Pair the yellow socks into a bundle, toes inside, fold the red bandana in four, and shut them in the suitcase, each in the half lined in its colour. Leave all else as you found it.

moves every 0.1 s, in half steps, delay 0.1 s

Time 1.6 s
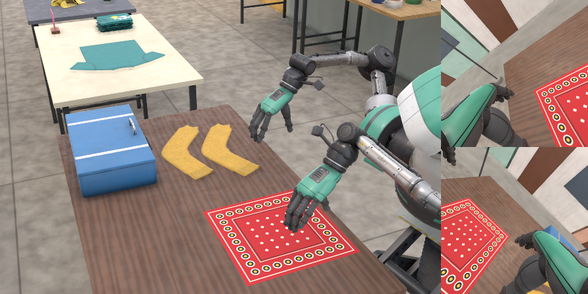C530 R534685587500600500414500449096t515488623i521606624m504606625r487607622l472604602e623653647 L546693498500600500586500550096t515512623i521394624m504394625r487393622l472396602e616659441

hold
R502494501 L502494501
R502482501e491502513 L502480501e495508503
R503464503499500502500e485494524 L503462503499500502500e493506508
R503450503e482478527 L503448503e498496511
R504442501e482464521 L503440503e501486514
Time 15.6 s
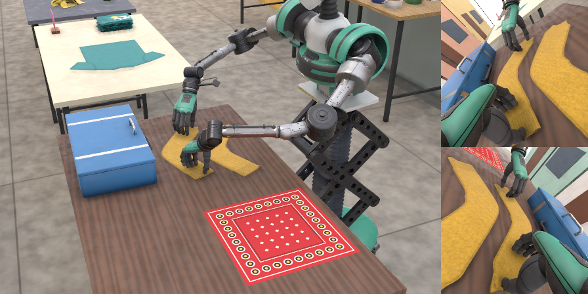C530 R463737696498600495470495405056t515512624i521582626m504583625r488583622l472585609e518679790 L475736625497600504561505421044t515483624i521424625m504423625r488423622l472421609e571683600

R498510499 L500510500
R498512499 L500512500
R500514500
R500512500 Lt500499501
hold
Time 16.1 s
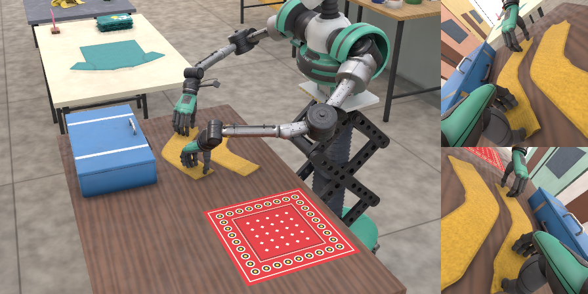C530 R464737696498600495469495405056t515511624i521582626m504583625r488583622l472585609e518680789 L475736625497600503561505421044t515483624i521424625m504423625r488423622l472421609e571683600

hold
Rt501501501m500499500l500498500 Li500501500m500501500r500501500
R498512499t500506500i500495500m500495500r500495500l500494500 L498512499t501495500i500505500m500505500r500505500l500504500
R498512496l500494500 L496510502
R497510495t500505500i500495500m500495500r500495500l500494500 L496510505t500495500i500505500m500505500r500505500l500504500
R497510492i500495500m500495500r500495500l500494500 L495510506t500495500i500505500m500505500r500505500l500505500
R497510492t501505500i500494500m500495500r500495500l500494500 L495510506t500495500i500505500m500505500r500505500
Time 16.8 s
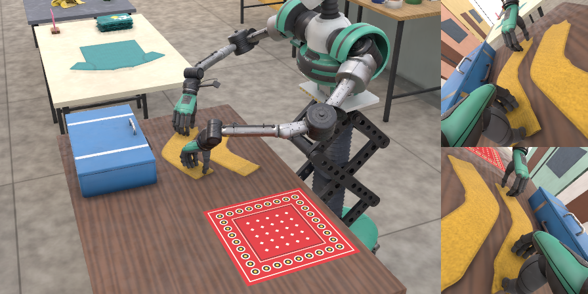C530 R463737696498600496469495405050t514512624i521577626m504577625r488578622l472577609e517680789 L475736625497600503561504421037t514481625i521429625m504429625r488429622l472425609e570683601

R497510492i500494500m500495500r500495500l500494500 L493510505t501494500i500505500m500505500r500505500l500505500
R497510492i500494500m500495500r500495500l500494500 L493510508t501494500i500505500m500505500r500505500l500505500
R497510492t501506500i500494500m500495500r500495500l500495500 L493510508t501493500i500505500m500505500r500505500l500505500
R497510492i500494500m500495500r500495500l500495500 L493510508t500493500i500505500m500505500r500505500l500505500
R497510492t501506500i500494500m500495500r500495500l500495500 L495510506t500492500i500506500m500505500r500505500l500505500
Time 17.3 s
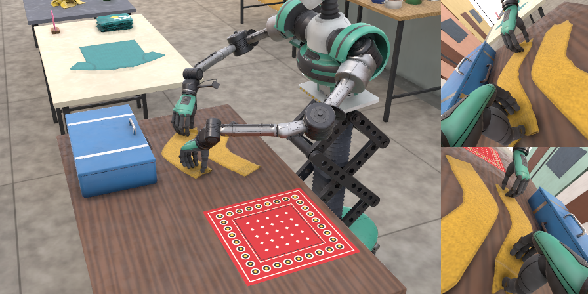C530 R463737694498600496469495405042t514513624i521569626m504570625r488571622l472569609e517680787 L474736627497600503561504421027t515478625i521436626m504436625r488436622l472432609e570683601

R497510492t501507500i500494500m500495500r500495500l501495500 L495510506t500492499i500506500m500505500r500505500l500506500
R497510492i500494500m500495500r500495500l501495500 L495510506t501492499i500506500m500505500r500505500l500506500
R497510492t501507500i500493500m500495500r500495500l500495500 L495510506t501492500i500506500m500505500r500505500l500506500
R498510493t501507500i500493500m500495500r500495500l500496500 L495510506t501494500i500506500m500505500r500505500l500506500
R498510493t501507500i500493499m500495500r500495500l500496500 L495510506t500495500i500506499m500505500r500505500l501506500
